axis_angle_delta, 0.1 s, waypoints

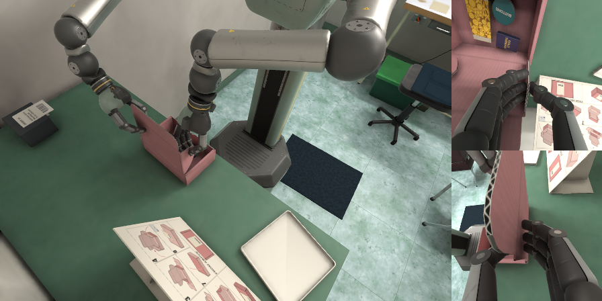R 637 -116 948, -4 73 -68, 100 4 -3, 3, tips 0 -21 144, 23 0 146, 0 0 145, -23 -2 146. L 597 58 957, 35 2 -94, -6 100 0, 0, tips 0 9 145, 23 -6 146, 0 -7 146, -23 -7 146. Base. Camera 867 364 1577, -46 -30 -84, -63 78 7

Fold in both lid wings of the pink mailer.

right position: -0.1 0.1 -0.1; rotation: 0.49 0.53 0.69 0.7; gripper: 0.0; thumb: 0.0 1.7 -0.6; index: 0.0 -0.8 -0.4; middle: 0.0 -0.6 -0.3; ring: 0.0 -0.9 -0.5
left position: 0.0 -0.1 0.0; rotation: 0.11 0.29 -0.95 0.1; gripper: 0.1; thumb: 0.0 -1.1 -0.5; index: 0.0 0.6 -0.2; middle: 0.0 0.5 -0.2; ring: 0.0 0.6 -0.3
base: 0.0 0.0 0.0
